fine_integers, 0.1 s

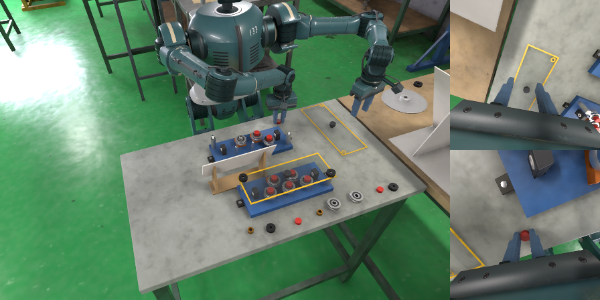R 244 133 875, 0 0 -100, -18 -98 0, 19. L 418 349 991, -1 1 -100, 18 -98 -1, 45. Base. Camera 1042 -351 1656, -66 21 -72, 33 94 -3
24361,13277,87489,-31294,2766,-65,1898,41841,34926,99094,-31163,-2850,99,4462,0,0,0

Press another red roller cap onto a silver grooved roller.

24416,13130,88090,-31292,2780,-48,1275,41848,34951,99064,-31166,-2852,105,4462,-10,7,1
